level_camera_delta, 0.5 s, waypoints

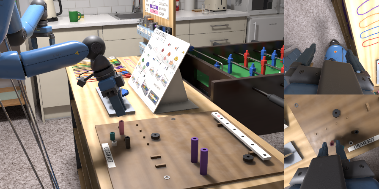R -80 427 1049, 34 94 -1, -3 0 -100, 27. L -517 370 1759, 0 100 0, 95 0 -32, 94. Base. Camera 524, -1 34 94, 100 3 0

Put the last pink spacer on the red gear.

R499547502 L500500500 B500500500
